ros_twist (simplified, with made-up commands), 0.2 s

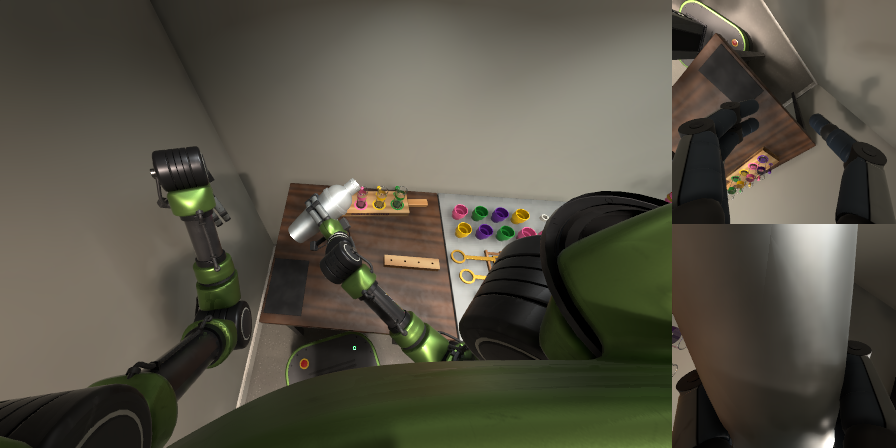R 519 -75 286, 98 20 -1, -10 53 84, 35, tips 0 -36 143, 12 16 143, -12 17 143. L 536 200 322, 0 0 -100, 90 43 0, 56, tips 0 37 146, 12 -35 146, -12 -35 146. Base. Head -15 60. Camera 98 -18 885, 48 -13 -87, -27 -96 0

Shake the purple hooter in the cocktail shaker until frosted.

right_twist: {linear: {x: -0.080, y: 0.141, z: -0.036}, angular: {x: -0.69, y: -0.25, z: 0.21}}
right_gripper: {position: 0.020}
right_thumb: {thumb_x: 0.000, thumb_y: 0.000, thumb_z: 0.000}
right_index: {index_x: 0.000, index_y: 0.000, index_z: 0.000}
right_middle: {middle_x: 0.000, middle_y: 0.000, middle_z: 0.000}
left_twist: {linear: {x: 0.000, y: 0.000, z: 0.000}, angular: {x: 0.00, y: 0.00, z: 0.00}}
left_gripper: {position: 0.056}
left_thumb: {thumb_x: 0.000, thumb_y: 0.000, thumb_z: 0.000}
left_index: {index_x: 0.000, index_y: 0.000, index_z: 0.000}
left_middle: {middle_x: 0.000, middle_y: 0.000, middle_z: 0.000}
cmd_vel: {linear: {x: 0.000, y: 0.000}, angular: {z: 0.00}}
head: {pan: 0.00, tilt: 0.00}
